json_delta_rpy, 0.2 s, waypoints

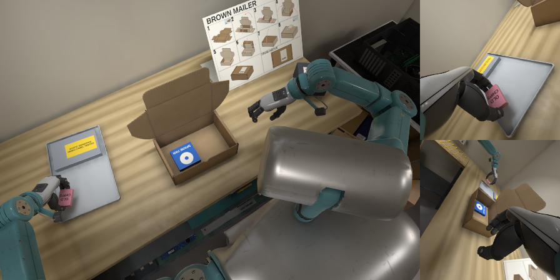R 427 -195 153, 13 8 -99, 43 90 13, 43, tips 15 18 124, 21 76 125, 4 75 125. L 567 472 67, 0 0 -100, -90 44 0, 50, tips 15 -14 124, 21 -79 125, 4 -80 125. Base. Camera 81 218 913, 42 -25 -87, -53 -85 -1

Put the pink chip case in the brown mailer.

{"right": {"position": {"x": 0.2, "y": 0.0, "z": -0.2}, "rotation": {"roll": 0.1, "pitch": 0.0, "yaw": 0.0}, "grip": 0.45, "thumb": {"thumb_x": 0.0, "thumb_y": -0.3, "thumb_z": 0.0}, "index": {"index_x": 0.0, "index_y": 0.1, "index_z": 0.0}, "middle": {"middle_x": 0.0, "middle_y": 0.1, "middle_z": 0.0}}, "left": {"position": {"x": -8.5, "y": -44.0, "z": 23.9}, "rotation": {"roll": -0.2, "pitch": 0.2, "yaw": 1.2}, "grip": 0.36, "thumb": {"thumb_x": 1.0, "thumb_y": -17.8, "thumb_z": -2.9}, "index": {"index_x": -0.3, "index_y": 11.5, "index_z": -1.7}, "middle": {"middle_x": 0.1, "middle_y": 6.2, "middle_z": -1.1}}}
